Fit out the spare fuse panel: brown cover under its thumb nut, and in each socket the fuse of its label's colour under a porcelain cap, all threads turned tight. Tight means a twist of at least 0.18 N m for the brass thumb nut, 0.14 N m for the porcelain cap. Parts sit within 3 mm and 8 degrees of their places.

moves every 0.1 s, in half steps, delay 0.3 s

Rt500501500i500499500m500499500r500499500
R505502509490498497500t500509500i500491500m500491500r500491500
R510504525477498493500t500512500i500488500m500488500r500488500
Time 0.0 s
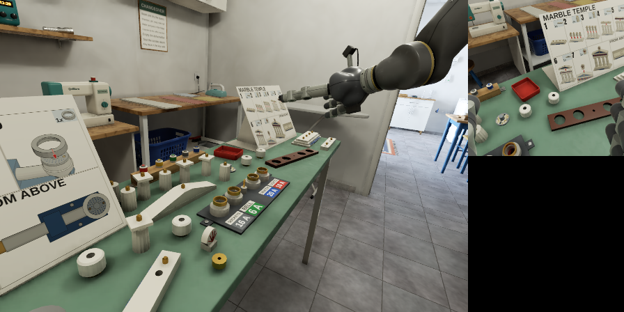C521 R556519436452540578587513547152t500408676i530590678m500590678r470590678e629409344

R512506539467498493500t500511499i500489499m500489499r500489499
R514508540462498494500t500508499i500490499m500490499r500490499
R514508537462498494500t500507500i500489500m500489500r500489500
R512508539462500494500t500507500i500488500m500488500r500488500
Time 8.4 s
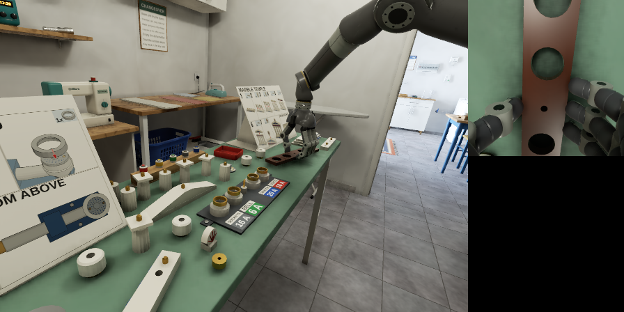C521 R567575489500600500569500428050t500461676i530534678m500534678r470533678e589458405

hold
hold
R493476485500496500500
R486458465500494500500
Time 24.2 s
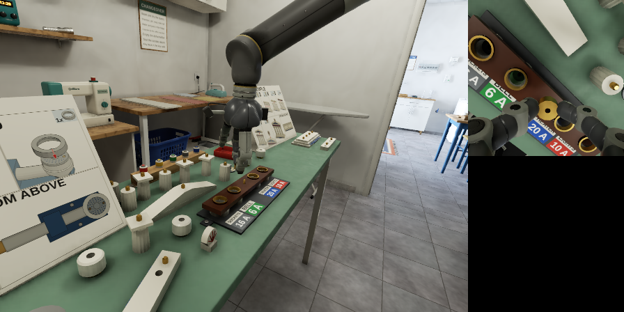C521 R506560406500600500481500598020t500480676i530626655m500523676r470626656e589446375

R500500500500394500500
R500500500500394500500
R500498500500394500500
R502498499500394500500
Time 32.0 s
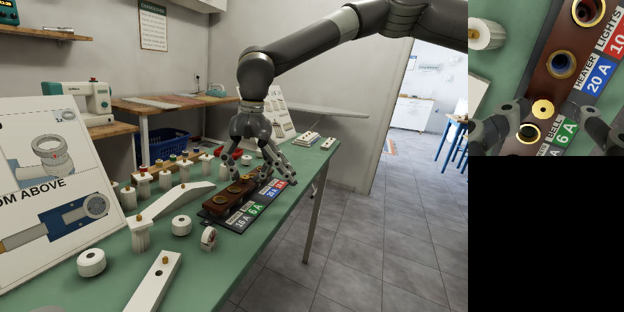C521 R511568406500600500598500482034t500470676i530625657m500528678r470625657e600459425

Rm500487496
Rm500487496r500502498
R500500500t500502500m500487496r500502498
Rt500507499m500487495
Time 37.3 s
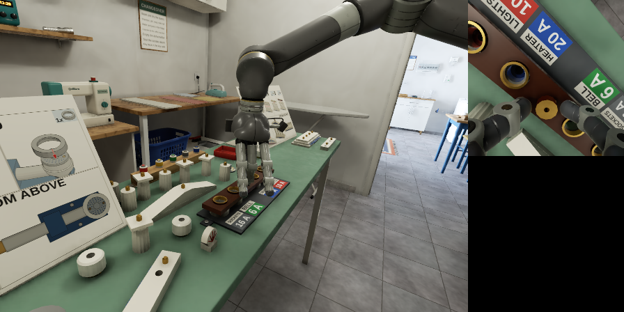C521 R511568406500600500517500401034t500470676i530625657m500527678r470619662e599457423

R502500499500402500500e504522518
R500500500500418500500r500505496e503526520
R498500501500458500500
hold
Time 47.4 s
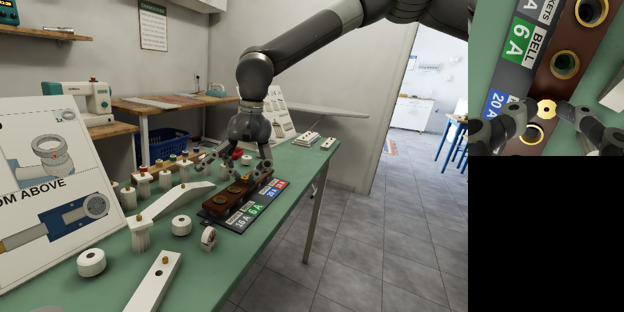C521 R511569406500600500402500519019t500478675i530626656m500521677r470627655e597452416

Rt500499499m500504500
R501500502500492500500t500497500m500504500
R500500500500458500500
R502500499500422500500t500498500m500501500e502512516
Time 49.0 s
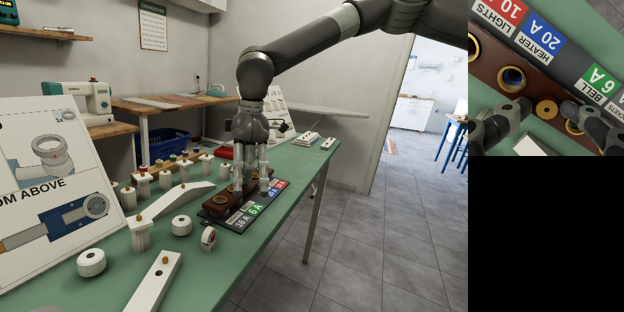C521 R511568406500600500515500401033t500471676i530625657m500527678r470619662e599457423

R503500500500404500500
R501500502500404500500e503524520
R500500500500416500500e504528522
R500500500500454500500
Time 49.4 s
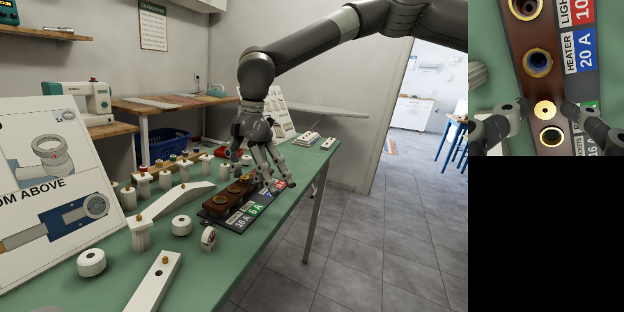C521 R511568406500600500578500438033t500471676i530625657m500527678r470620662e600459425

R499500498500486500500
hold
hold
Rt500507500i500501499m500494501r500503497
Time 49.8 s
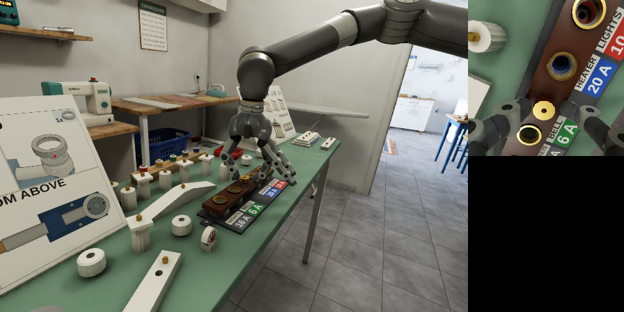C521 R511568406500600500598500482033t500471676i530625657m500527678r470624657e600462428

Rm500487496
Rt500506500m500487496
Rt500505500m500487495r500503497
Rt500506500m500487495
Rt500508499
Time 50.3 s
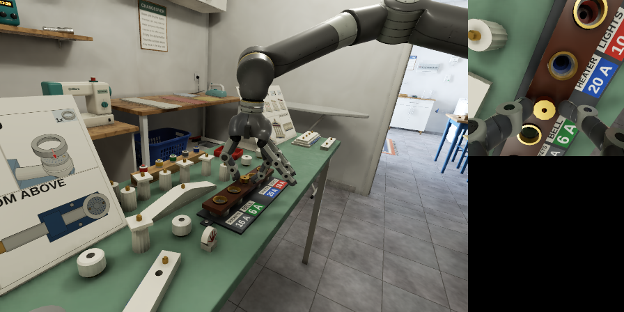C521 R511569406500600500598500482025t500474676i530626656m500522678r470625657e600463428

Rt500510498
Rt500512497
Rt500513495
Rt500513494
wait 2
R503498500500542500500
R503498500500584500500e497482487
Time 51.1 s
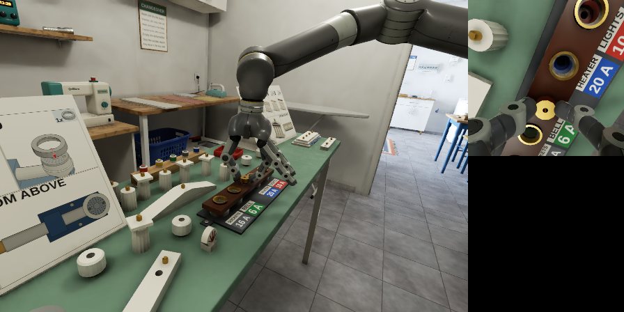C521 R511569406500600500598500482019t500477676i530626656m500520676r470626656e600463428

R502498499500598500500
R502498499500598500500e493472475
R501498502500598500500
R501498502500598500500
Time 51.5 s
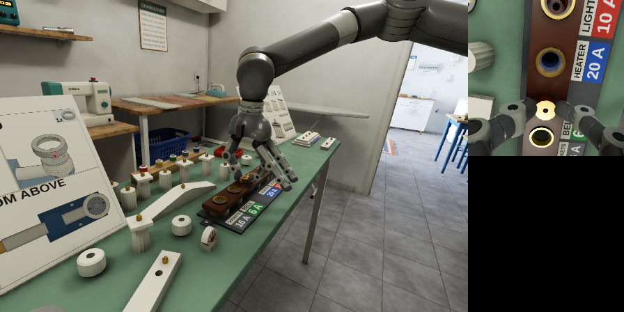C521 R511569406500600500583500445020t500477676i530626656m500520676r470626656e600461426

R500498500500598500500
R501498502500596500500
R501498502500596500500
R498498501500598500500
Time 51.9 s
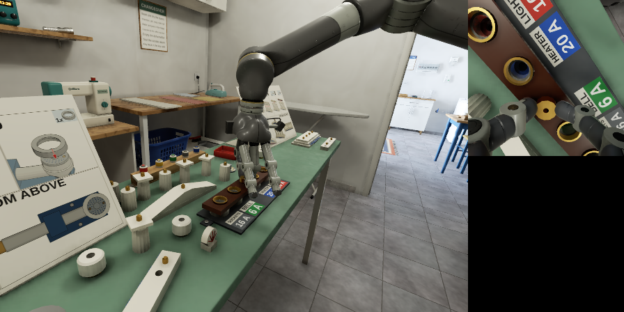C521 R511569406500600500532500405020t500478675i530626656m500520676r470626656e599457422

R500498503500598500500
R500498503500596500500
R500498503500598500500e499492488
R500498503500600500500
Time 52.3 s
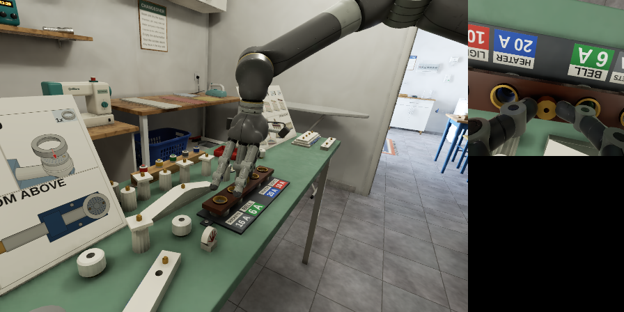C521 R511569406500600500450500413020t500478675i530626656m500521677r470626656e598454419

R500498503500600500500
R500498503500602500500
R501498504500582500500
R501498504502540499500
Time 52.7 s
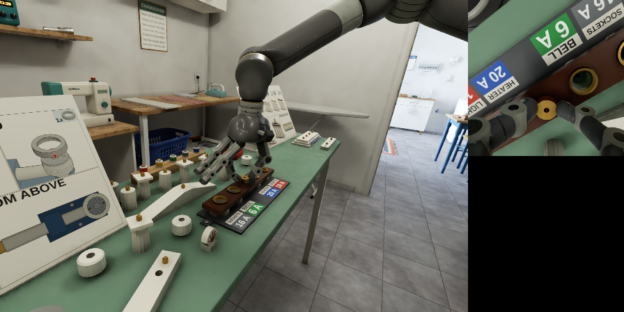C521 R511569406500600499404500471020t500478675i530626656m500521677r470626656e597452415

hold
R501498504500500500500
hold
hold
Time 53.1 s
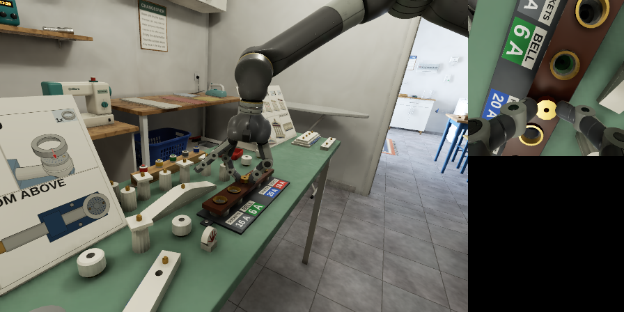C521 R511569406500600500402500519020t500478675i530626656m500521677r470626656e596450412

Rt500499500m500492497r500501499
R501496504t500499500m500499500r500501500
Rt500499500m500501500
Rt500499499m500503500
Rt500497500m500504500
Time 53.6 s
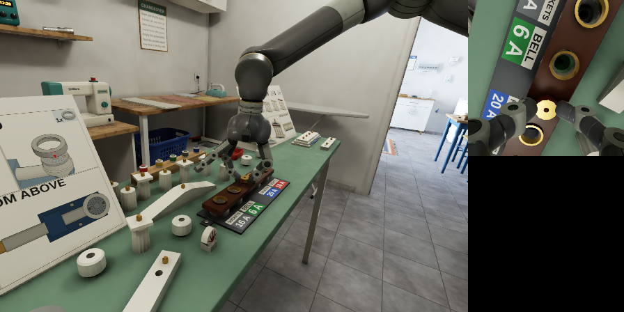C521 R511569406500600500402500519021t500477676i530626656m500521676r470626656e596450412

R500500500500492500500
R502500499500456500500t500497500e504506515
R502500499500418500500t500497500i500499501r500499501
R501502502500400500500t500497500m500501501
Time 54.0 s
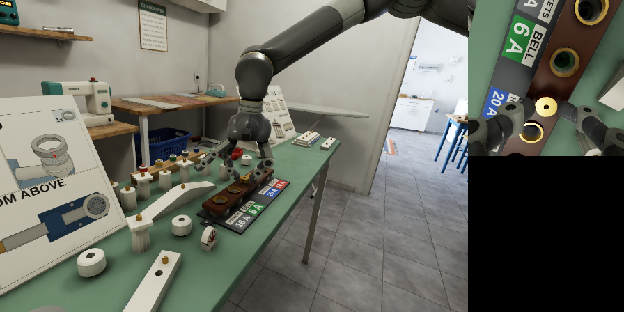C521 R511568406500600500402500518026t500475675i530626656m500524677r470626655e596450412

R500500500501398502500m500502501
R502500499500400500500r500499501
R502500499500402500500
R501502502500404500500e504514518
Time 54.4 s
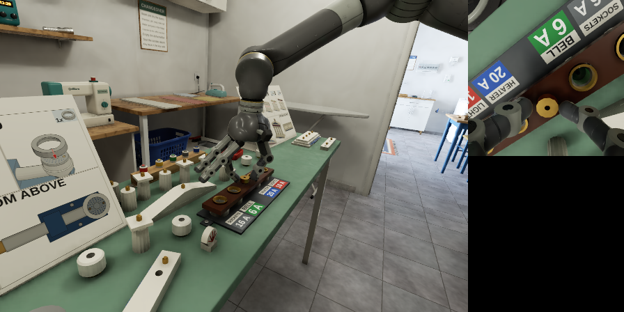C521 R511568406500600500406500467031t500472675i530626656m500526677r470626656e597452415

R500500500500404500500
R500500500500402500500
R500500500501402502500
R500500500501404502500e503510513
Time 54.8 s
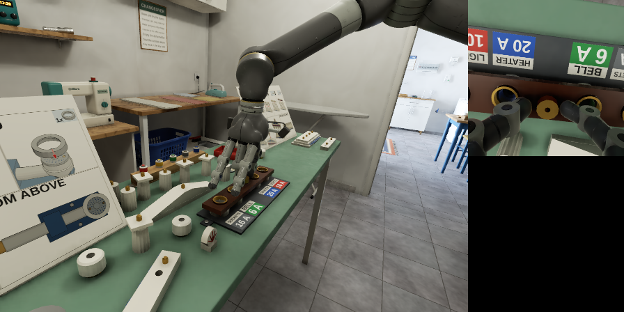C521 R511569406500600499463499407033t500471676i530625656m500527678r470625657e598454419

R500498500502404499500
R501500502502404499500
R502502499500404500500
R503500500500404500500e504512515
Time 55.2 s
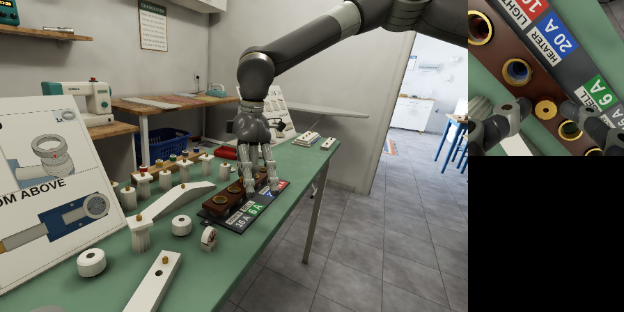C521 R511569406500600500536500407033t500471676i530625656m500527678r470625657e599456422

R500500500500404500500e506524524
R500500500500422500500e507532528
R500500500500462500500
hold
